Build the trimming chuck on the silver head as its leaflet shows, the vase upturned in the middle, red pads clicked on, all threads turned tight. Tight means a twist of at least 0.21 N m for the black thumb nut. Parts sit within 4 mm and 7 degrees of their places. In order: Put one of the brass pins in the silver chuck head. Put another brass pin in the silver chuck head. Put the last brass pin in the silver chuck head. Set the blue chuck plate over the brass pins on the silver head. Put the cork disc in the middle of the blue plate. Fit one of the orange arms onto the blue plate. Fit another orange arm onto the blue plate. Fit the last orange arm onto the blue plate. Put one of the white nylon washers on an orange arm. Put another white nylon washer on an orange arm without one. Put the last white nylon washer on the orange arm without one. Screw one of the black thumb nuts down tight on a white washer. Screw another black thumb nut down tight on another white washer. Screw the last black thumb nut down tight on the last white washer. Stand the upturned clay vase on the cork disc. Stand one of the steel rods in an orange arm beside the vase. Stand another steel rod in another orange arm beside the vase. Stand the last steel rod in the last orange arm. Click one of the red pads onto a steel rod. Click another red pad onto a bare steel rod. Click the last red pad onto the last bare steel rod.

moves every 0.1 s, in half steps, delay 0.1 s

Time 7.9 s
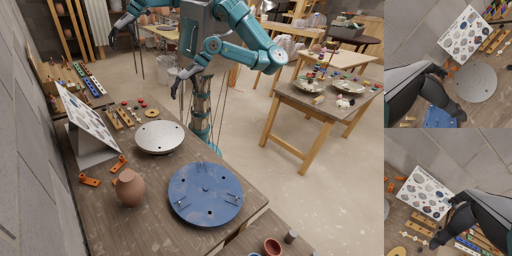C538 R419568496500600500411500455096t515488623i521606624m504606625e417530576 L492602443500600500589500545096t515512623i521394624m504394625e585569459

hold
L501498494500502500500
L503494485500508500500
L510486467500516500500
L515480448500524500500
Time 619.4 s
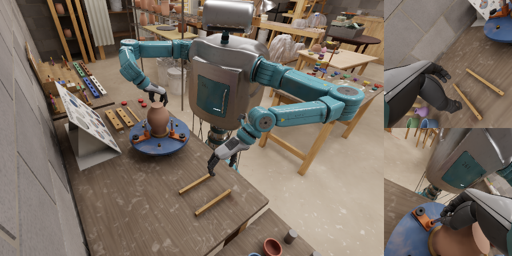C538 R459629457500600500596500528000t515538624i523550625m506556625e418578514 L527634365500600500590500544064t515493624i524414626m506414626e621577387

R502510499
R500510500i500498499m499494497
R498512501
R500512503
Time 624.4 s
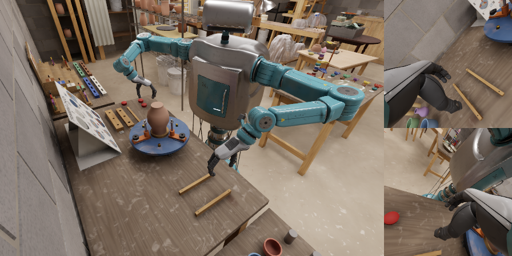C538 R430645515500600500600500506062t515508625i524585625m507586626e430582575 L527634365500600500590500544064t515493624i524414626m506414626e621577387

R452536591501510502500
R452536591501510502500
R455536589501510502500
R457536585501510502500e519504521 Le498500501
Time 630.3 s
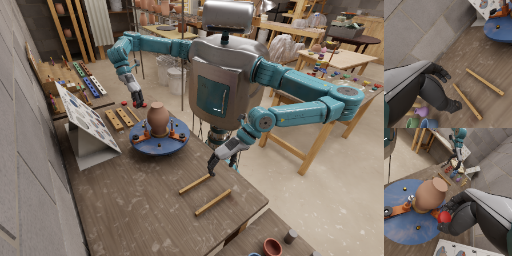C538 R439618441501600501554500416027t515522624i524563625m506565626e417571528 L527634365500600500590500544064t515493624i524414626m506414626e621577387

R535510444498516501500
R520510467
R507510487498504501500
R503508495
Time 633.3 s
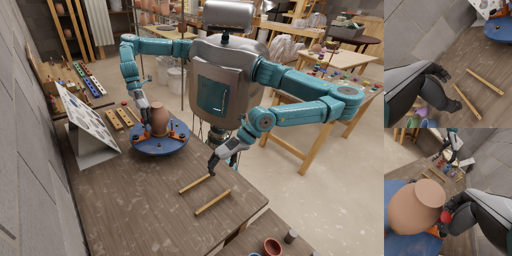C538 R447629429500600499545499410026t515522624i524563625m506565625e417574519 L527634366500600500590500544064t515493624i524414626m506414626e621577387

R500526503
R498528504
R499502498500500500500t504535488
R498500501502500499500
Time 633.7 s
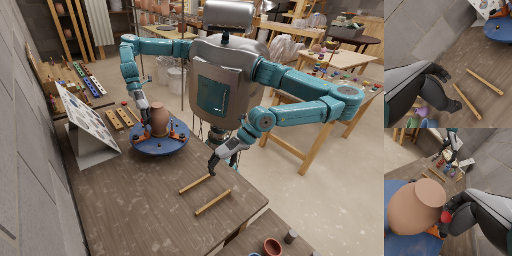C538 R447629429500600499544499410026t515522624i524563625m506564625e417574519 L527634366500600500590500544064t515493624i524414626m506414626e621577387

hold
hold
hold
hold
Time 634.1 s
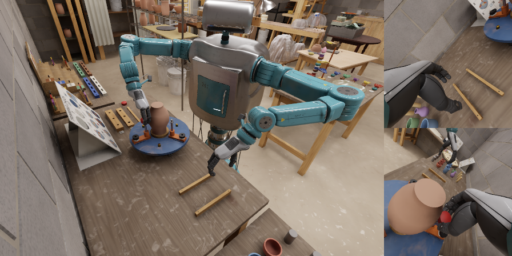C538 R447629429500600499545499410026t515522624i524563625m506564625e417574519 L527634365500600500590500544064t515493624i524414626m506414626e621577387

Rt503533489i497486495m499483493
R500502503t501517496i499493498m500492497
R500502503503500500500t500499500i501500500m501500500
Ri500501500m500501500
Rt500499500i500502500m500501500
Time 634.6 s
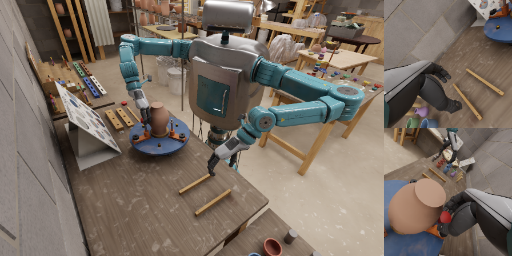C538 R447629429500600500545500410030t515520625i525564625m506566626e417574519 L527634365500600500590500544064t515493624i524414626m506414626e621577387

Rt500499500i499502500m500502500
Rt500498500i500503500m500503500
Rt500493499i500511500m500511499
Ri500512500m500512499
Rt500497500m500508500
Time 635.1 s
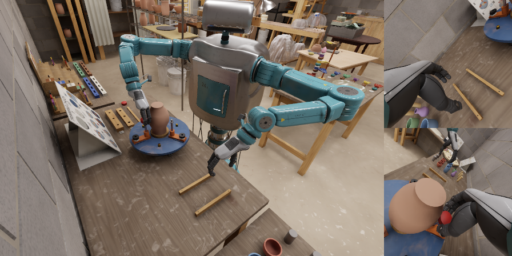C538 R447630429500600501545501410042t515515624i525572625m506573625e417574519 L527634365500600500590500544064t515493624i524414626m506414626e621577387

Rt500501500
hold
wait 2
R500494500t500497500i499503500m500503500
R500486500t500493500i499507500m500507500
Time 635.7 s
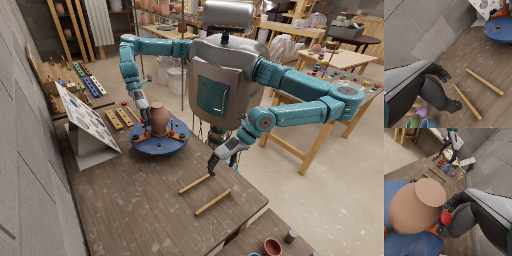C538 R447630429500600501545501410049t515515624i524578625m506579625e417574519 L527634365500600500590500544064t515493624i524414626m506414626e621577387

R500468500
R497452502i500504500
R491446512500504500500
R486450524500506500500
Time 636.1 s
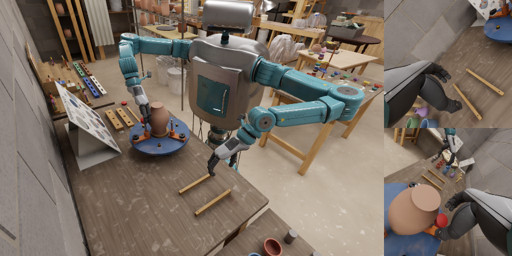C538 R447622430500600501544500410062t515508624i523585625m506585625e417571521 L527634365500600500590500544064t515493624i524414626m506414626e621577387

R473474544500508500500e497486551
R463498560500512500500
R454522574500516500500
R450536582500518500500
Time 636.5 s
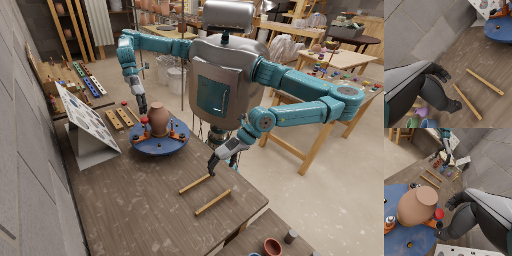C538 R441618440500600500537500407062t515508624i524585625m506585625e417570534 L527634365500600500590500544064t515493624i524414626m506414626e621577387

R447542585500518500500
R447540585500516500500
R448542586502516499500
R448542586502518499500
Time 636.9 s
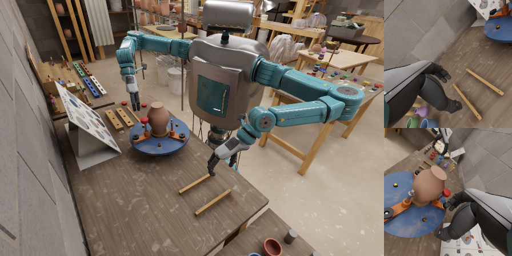C538 R430626458500600499525499403062t515508624i524585625m506585625e420577555 L527634365500600500590500544064t515493624i524414626m506414626e621577387

R451540587500518500500
R457540587500518500500
R468540589501518502500
R480542592503518500500
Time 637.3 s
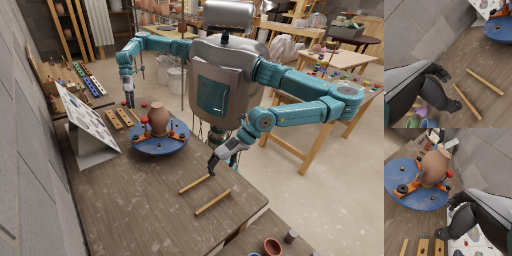C538 R420635477500600499512499401062t515508624i524585625m506585625e428581573 L527634365500600500590500544064t515493624i524414626m506414626e621577387

R494542596502518499500
R502540600500518500500e570514580
R505540600500516500500e579516575 Le501504502
R507540599500516500500e583514567
